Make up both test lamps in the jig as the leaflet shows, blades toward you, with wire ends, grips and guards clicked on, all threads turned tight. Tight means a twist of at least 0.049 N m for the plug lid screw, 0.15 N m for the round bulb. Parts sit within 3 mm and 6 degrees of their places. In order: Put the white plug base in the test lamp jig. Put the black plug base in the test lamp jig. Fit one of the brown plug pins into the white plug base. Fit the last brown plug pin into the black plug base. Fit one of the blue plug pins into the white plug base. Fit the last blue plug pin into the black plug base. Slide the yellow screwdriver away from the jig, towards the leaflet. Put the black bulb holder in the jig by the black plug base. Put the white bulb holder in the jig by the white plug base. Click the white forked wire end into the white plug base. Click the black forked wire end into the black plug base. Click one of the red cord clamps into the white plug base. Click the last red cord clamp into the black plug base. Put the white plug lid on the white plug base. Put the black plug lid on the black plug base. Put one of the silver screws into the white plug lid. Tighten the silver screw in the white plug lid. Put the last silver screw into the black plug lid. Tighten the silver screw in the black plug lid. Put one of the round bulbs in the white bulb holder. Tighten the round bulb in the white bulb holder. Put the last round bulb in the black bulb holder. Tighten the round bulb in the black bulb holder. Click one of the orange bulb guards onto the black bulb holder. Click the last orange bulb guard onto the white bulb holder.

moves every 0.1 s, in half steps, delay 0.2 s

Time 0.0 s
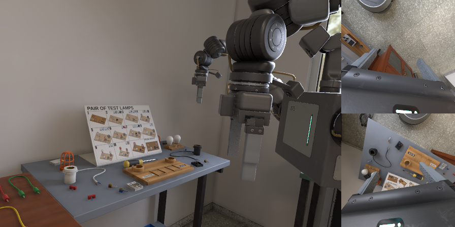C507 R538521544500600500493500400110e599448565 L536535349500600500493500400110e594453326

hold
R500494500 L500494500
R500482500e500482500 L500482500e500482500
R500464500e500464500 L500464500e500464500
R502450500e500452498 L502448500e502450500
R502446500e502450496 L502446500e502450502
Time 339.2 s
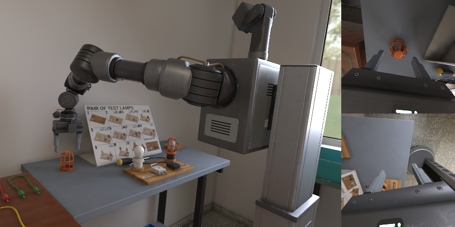C507 R562561558500600500590500455072e608468590 L398582489500600500571500571076e434491444

L500562502
L500558500
L500552500
L500540500
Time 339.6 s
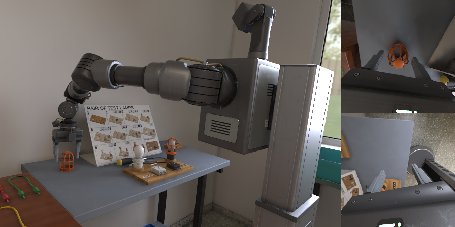C507 R562561558500600500590500455072e608468590 L397593490500600500570500572076e434498446

L500528500
L500516500
L500510500
hold
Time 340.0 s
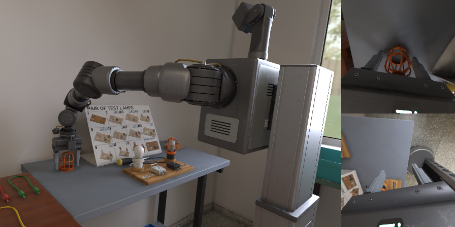C507 R562561558500600500590500455072e608468590 L397601490500600500570500572076e435504448

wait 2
L500500500500500500460
L500500500500500500460
L500500500500500500460
hold
L500498500500500500460
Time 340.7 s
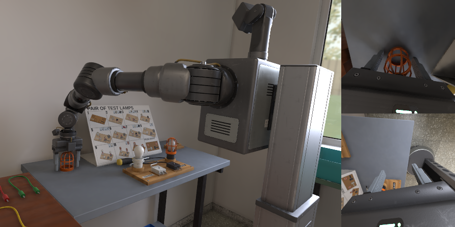C507 R562561558500600500590500455072e608468590 L397602490500600500570500572075e435505448

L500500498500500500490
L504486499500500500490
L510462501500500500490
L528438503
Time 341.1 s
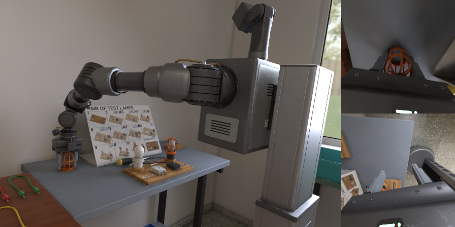C507 R562561558500600500590500455072e608468590 L397601490500600500570501572054e435505448

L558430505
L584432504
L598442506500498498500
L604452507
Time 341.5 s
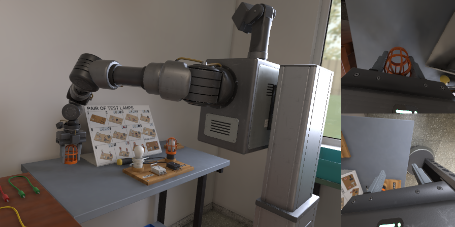C507 R562561558500600500590500455072e608468590 L403592491499600500570501572055e433497443

L606460507
L608462507
L610460510e507462507
L610460510e514450520
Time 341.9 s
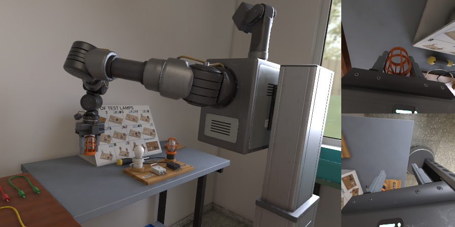C507 R562561558500600500590500455072e608468590 L423581492499600500569500572054e432489436

L610460510e515454524
L610460508498498498500e515466526
L610460508e522458535
L604466507e529452544
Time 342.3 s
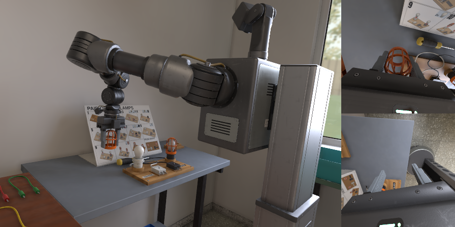C507 R562561558500600500590500455072e608468590 L444573494499600500569500572054e434481438

L594474508e529458544
L580486506e521480539
L560500503
L538512503500498498500
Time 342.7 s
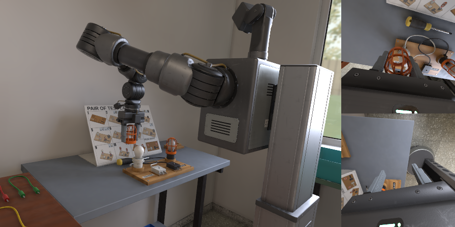C507 R562560558500600500590500455072e608468590 L465566495499600500568500573054e439473446

L518516500
L506514501
L500510500
L500506500
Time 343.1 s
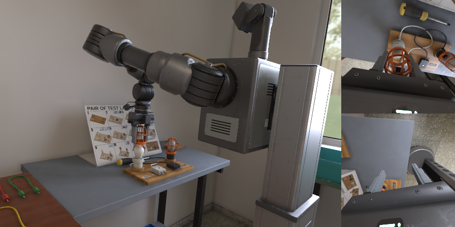C507 R562561558500600500590500455072e608468590 L473568496500600500568500574054e440474451

hold
hold
hold
hold
hold
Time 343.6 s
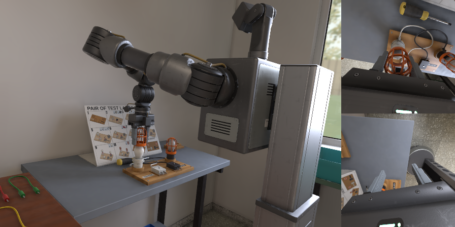C507 R562561558500600500590500455072e608468590 L473569496500600500568500574054e440474451

L500512498
L500526498
L500540498
L500544500
L500546498
L500542500
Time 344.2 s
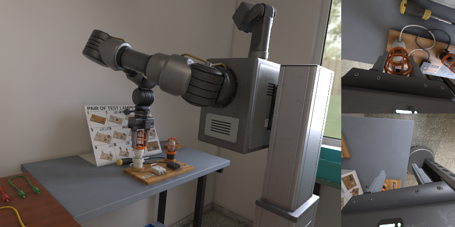C507 R562561558500600500590500455072e608468590 L473573496500600500568500574054e440478452

L500536500
L500526500
L500516500
L500510498
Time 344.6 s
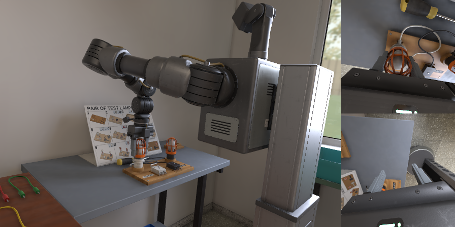C507 R562561558500600500590500455072e608468590 L474582496500600500568500574054e439485454

L500506498
L500502500
hold
hold
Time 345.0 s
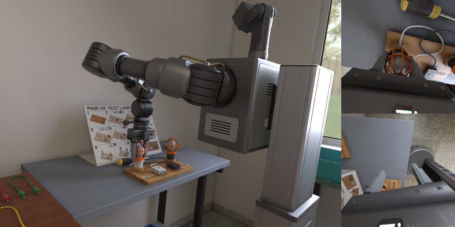C507 R562561558500600500590500455072e608468590 L473585495500600500568500574054e439487454

L500510500
L500520500
L500522500
L500520498
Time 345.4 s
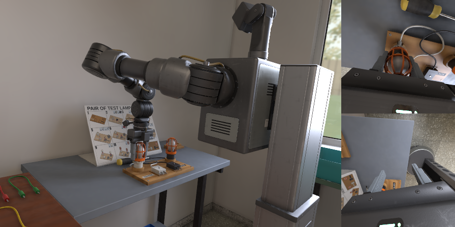C507 R562561558500600500590500455072e608468590 L473586496500600500568500574054e439487454

L500520498500500500500
hold
L500512498e503500504
L500504498
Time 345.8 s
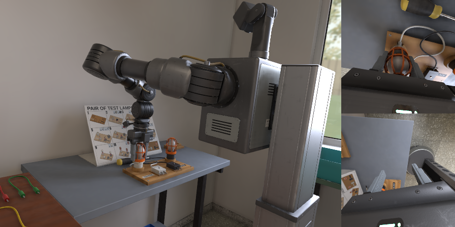C507 R562560558500600500590500455072e608468590 L473586496499600500568500574054e439488455

L500502498
hold
hold
L500502498500500500518
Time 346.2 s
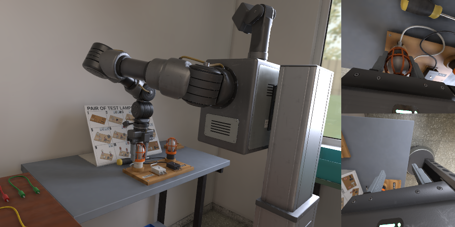C507 R562561558500600500590500455072e608468590 L473586496500600500568500574054e439487455

hold
hold
hold
hold
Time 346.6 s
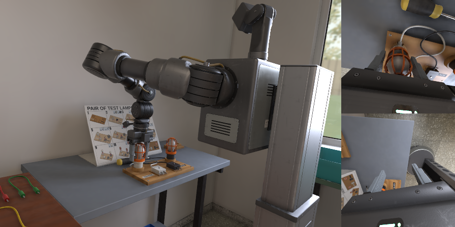C507 R562561558500600500590500455072e608468590 L473586495500600500568500574072e439487455

hold
L500476500
L500448500
L500418500
L500400498
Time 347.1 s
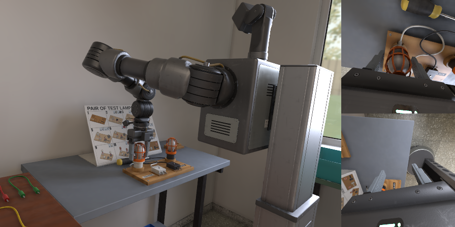C507 R562561558500600500590500455072e608468590 L473584496500600500568500574072e439486455

L493396493
L480402481
L457432456e491450430
L442466434
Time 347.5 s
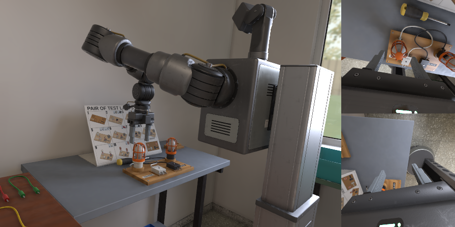C507 R562561558500600500590500455072e608468590 L472564495500600501568500574072e440473450

L446488413
L466498403
L486502405
L496502419
